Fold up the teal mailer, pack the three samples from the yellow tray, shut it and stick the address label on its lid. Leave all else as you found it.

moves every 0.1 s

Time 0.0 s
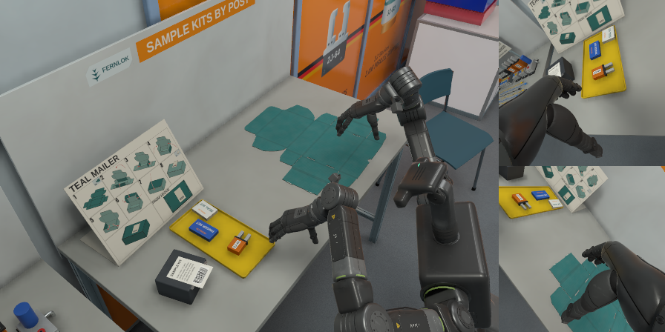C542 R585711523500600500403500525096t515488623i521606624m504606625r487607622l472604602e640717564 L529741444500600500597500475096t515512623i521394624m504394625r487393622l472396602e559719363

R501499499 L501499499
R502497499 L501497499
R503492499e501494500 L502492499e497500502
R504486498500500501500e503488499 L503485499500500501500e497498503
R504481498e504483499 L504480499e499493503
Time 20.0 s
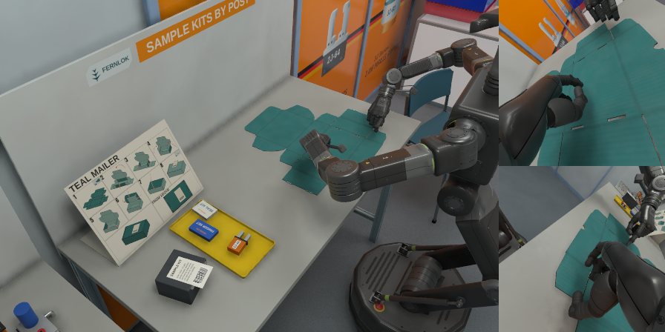C542 R634776616495599490449489414030t516516607i516578607m506543574r490540566l478539559e718708653 L568774573507598519466521408000t532422595i529391621m506459564r490463559l478462554e565711469

Le495480506
hold
hold
hold
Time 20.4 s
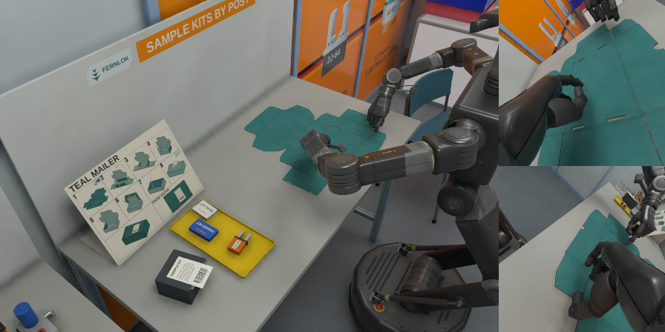C542 R634776616495599490449489414030t516516607i516578607m506543574r490540566l478539559e718708653 L568774573507598519466521408000t532422595i529391621m506459564r490463559l478462554e564706471

L501510500
L502521500
L502524500500501500500
L501517500e502510503
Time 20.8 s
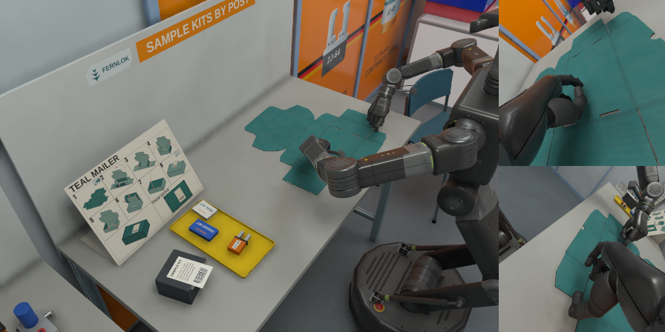C542 R634776616495599490449489414030t516516607i516578607m506543574r490540566l478539559e718708653 L568782574507598519465521408000t532422595i529391621m506459564r490463559l478462554e565710472

L500515499e501508504
L501515499e502508502
L501517499e502511503
L502520499499500500500e502510504
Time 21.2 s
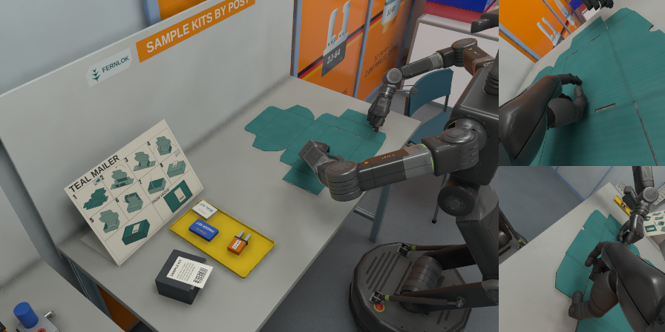C542 R634776616495599490449489414030t516516607i516578607m506543574r490540566l478539559e718708653 L568785574508597522466524409000t532422595i530384618m506459564r490463559l478462554e566714473

L502519499i499504502
hold
Li498510505
Li498512506
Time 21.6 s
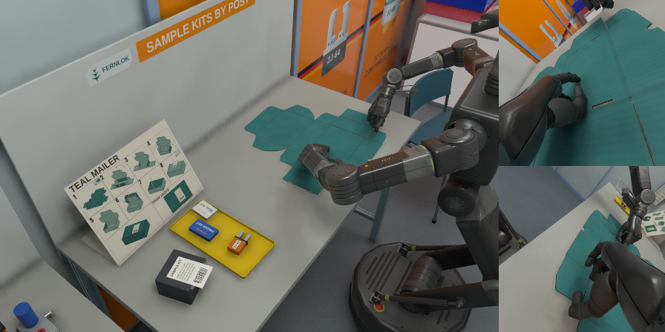C542 R634776615495599490449489414030t516516607i516578607m506543574r490540566l478539559e718708653 L568787574509597524466526410000t532421594i530379616m506459564r490463559l478462554e566716472

Lt501501500i498513506
L502514500i498515507
L502518500i498516507
L502520500t500502501i497518508
Li497519508
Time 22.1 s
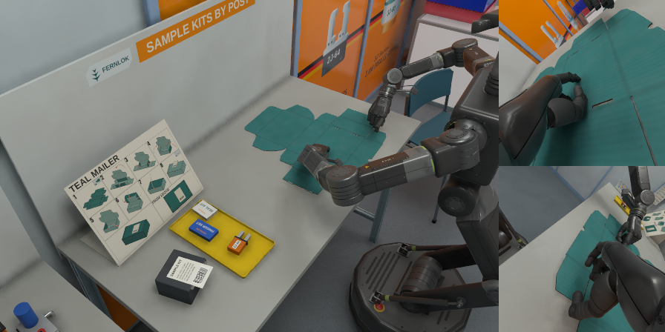C542 R634775615495599490449489414030t516516607i516578607m506543574r490540566l478539559e718708653 L568787574510596526466527410000t533421592i531379616m506459564r490463559l478462554e567717472

Lt500502503i497521509
Lt500503504i497522509
Li496523509
R499502502 Lt500503504i496525509
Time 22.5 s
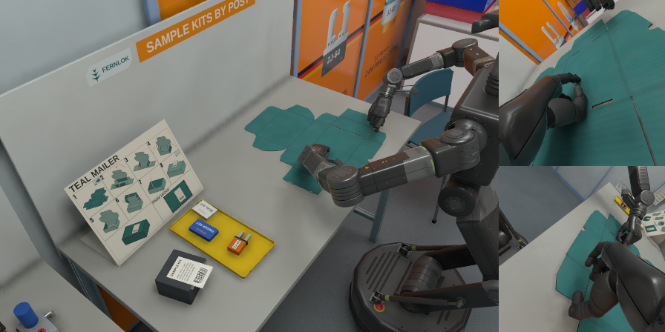C542 R634775615495599490449489414030t516516607i516578607m506543574r490540566l478539559e718708653 L568787574510596526466528410000t533421593i530380617m506459564r490463559l478462554e567718472

R499511503500499500500 Li496526509
R500521505 Li496527509
R500522504 Li496528509
R499516502 Lt499503503i495529509
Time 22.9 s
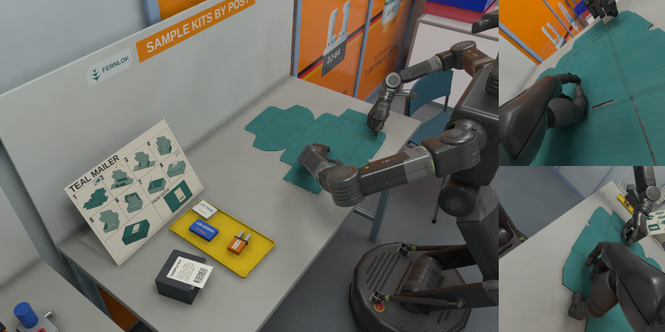C542 R635782616495599490450489414030t516516607i516578607m506543574r490540566l478539559e717711653 L568786574510596526466528410000t533422594i530382617m506459564r490463559l478462554e567718472

R496508498 Li495530509
R495504495 Li495531509
R493504491 L501521498i496532509
R492503489 Lt500501502i496533508
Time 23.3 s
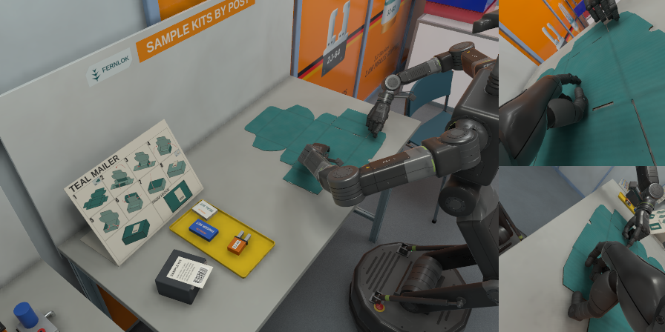C542 R634783616495599492450490414031t517515607i516578607m506543574r490540566l478539559e716711653 L568786575510596527466529410000t532423596i529384619m506459564r490463559l478462554e567718472

R493500489 Li496533508
R493496490t498504499 Li496533508
R493490491 Lt500499499
R493484492t497506498e499491502 Lt500498498
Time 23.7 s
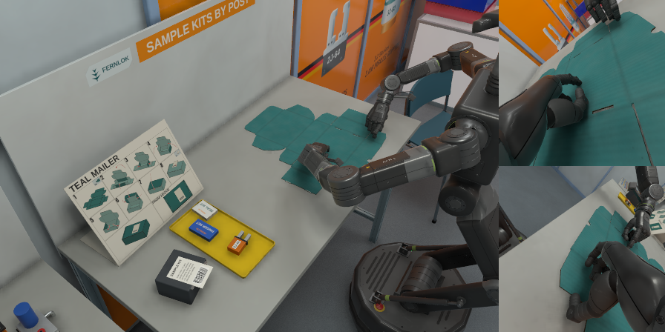C542 R633781614495599491450490414034t518512609i516578607m506543574r490540566l478539559e715711653 L568786575510596528466529411000t532424597i528386620m506459564r490463559l478462554e567718472

R494483492t496507497 Lt500498497i497532507
R493485491t495508496 Li497533507
R491484488t495509496
R487480484t494509495
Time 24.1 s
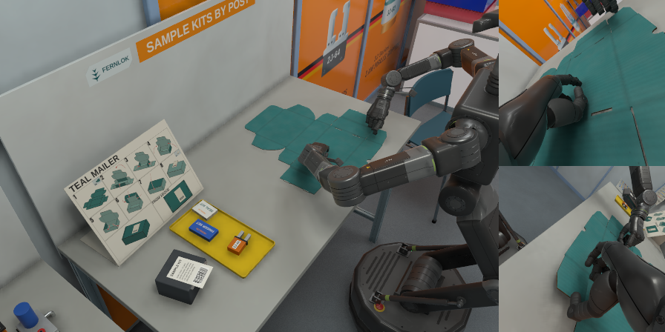C542 R631775611494599491450489414029t515517607i516578607m506543574r490540566l478539559e714708654 L568786575510596528467530410000t532422594i528387620m506459564r490463559l478462554e567718471

R487480484t499501499
R488481484t502497501 Li498533507
R487485483t502495502
R485489480t502497501
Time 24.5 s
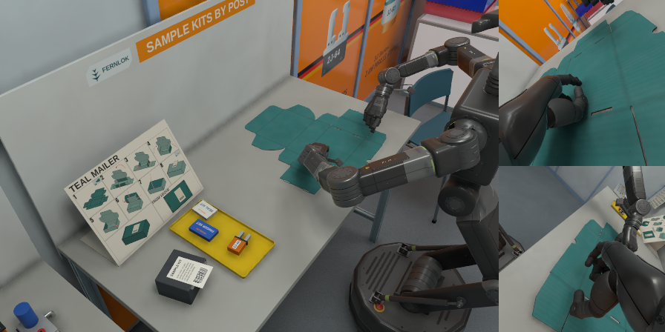C542 R626767604495599490450489414028t515518606i516578607m506543574r490540566l478539559e709706654 L568786575510596528467530410000t532422594i528387620m506459564r490463559l478462554e567718471

R485499479
R485507479
R484512478e474504495 Li498533507
R482513476
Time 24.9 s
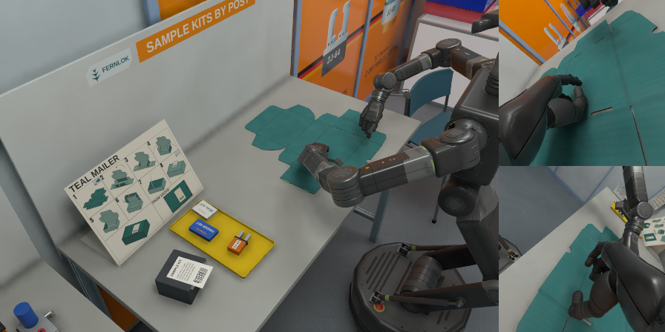C542 R620769595495599490450489414029t516516607i516578607m506543574r490540566l478539559e700708653 L568786575510596528467530410000t532422594i528387620m506459564r490463559l478462554e567718471

R483516477
R486522479 Li498534507
R489526485
R493524491
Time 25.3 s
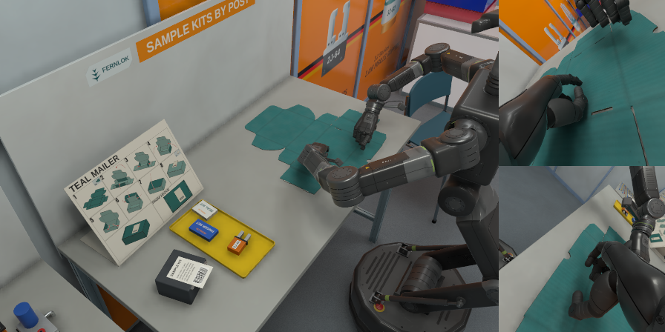C542 R614777587495599490450489414029t516516607i516578607m506543574r490540566l478539559e690712650 L568786575510596528467530410000t532422594i529387620m506459564r490463559l478462554e567718472

R501500504
R508474516e515484508
R516465531e531478513
R523472539e540482512
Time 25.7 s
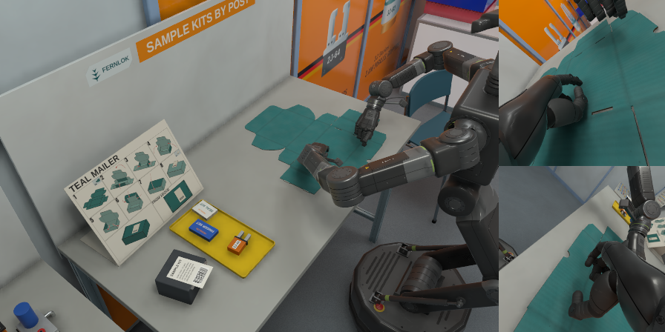C542 R617771591494599491450489414029t516516607i516578607m506543574r490540566l478539559e695709652 L568786575510595528467530410000t532422594i530387620m506459564r490463559l478462554e567718472

R522476543502500503500
R514475543503500506500 Li497535506
R495483543504499508500
R476494542504499508500
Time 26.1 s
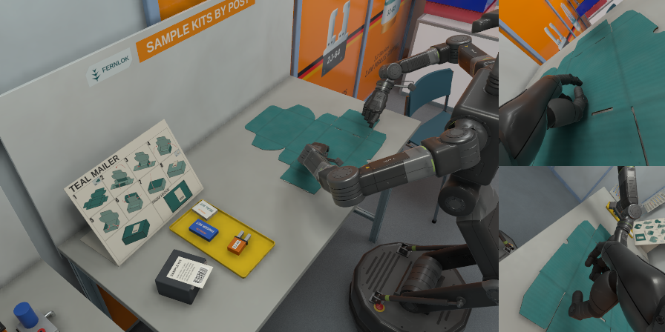C542 R623762609486599495451489414029t516516607i516578607m506543574r490540566l478539559e711704654 L568786575510596528467530410000t532422594i529388620m506459564r490463559l478462554e567718472

R464502541504500507500e486503499 Li497534506
R461504540505500507500e481503498
R461503540505500508500e480505497
R461503541505500509500e480507496 Li497533506
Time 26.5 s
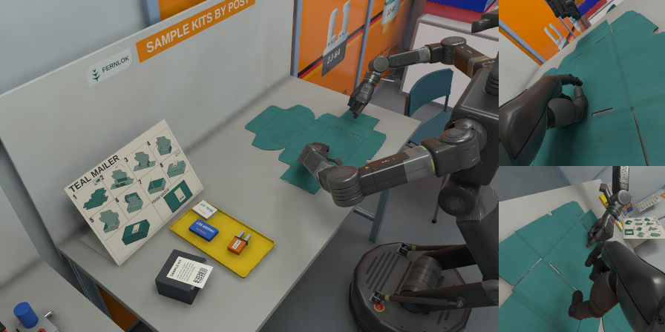C542 R609763626476597501453489413029t516516607i516578607m506543574r490540566l478539559e704706654 L568786575510595528467530410000t532422594i529388620m506459564r490463559l478462554e567718472

R462504541505500509500e478509495
R462505540505500509500e476509494
R467513535505500509500e478512493
R472523530505500508500e480515492
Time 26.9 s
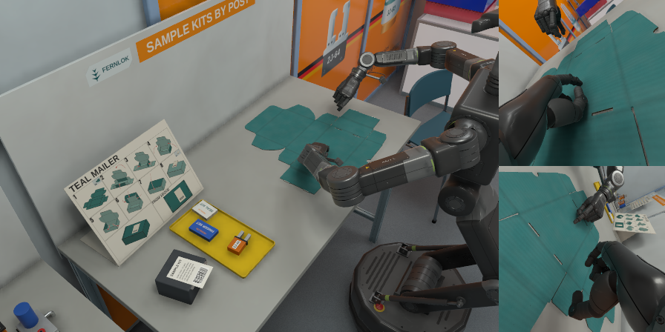C542 R595765642465593507454490412029t516516607i516578607m506543574r490540566l478539559e694710652 L568786575510595528467530410000t532422594i529388620m506459564r490463559l478462554e567718472

R483531519504500507500
R493532507503500506500 Li497532506
R499521501502500504500
R500508500 Li497532507
